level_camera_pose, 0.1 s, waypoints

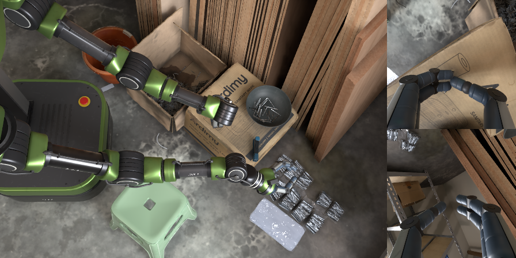R 422 1248 317, 89 32 32, -22 -32 92, 19, tips 0 -19 145, 12 17 146, -12 18 146. L 174 1411 588, 0 100 0, -16 0 99, 0, tips 0 6 129, 12 -6 130, -12 -6 131. Camera 1678, 6 93 36, 100 -6 0
R605812329589532532478468592019t500500500i500500500m500500500 L543853397500600500484500599000t500500500i500500500m500500500

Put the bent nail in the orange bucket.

R605812329589532532478468592018t500499500 L543851397500600500484500599000t500496498i500503498m500504498
